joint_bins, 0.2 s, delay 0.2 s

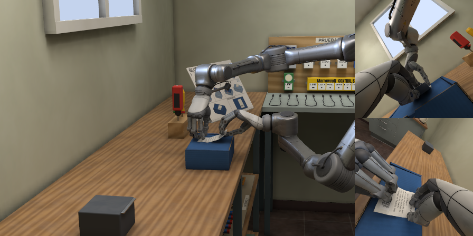R joints 74 34 -70 78 88 -60 -15, 723 -35 90, -6 -15 -99, 32 93 -16, 18, tips 16 33 134, 24 66 135, 6 68 135, -11 69 132. L joints 27 12 -58 97 -56 -69 80, 641 -23 103, 79 2 -62, -62 -1 -79, 1, tips 17 -42 134, 26 -58 136, 6 -59 133, -11 -55 130. Torso joints 721. Base. Camera 441 1839 566, 19 -96 -21, -98 -19 -3

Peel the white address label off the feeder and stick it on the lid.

128 128 128 128 128 128 128 55 128 128 128 128 129 128 128 129 129 128 128 128 128 128 128 128 128 128 128 57 128 130 128 127 128 129 128 128 128 128 127 128 128 128 128 128
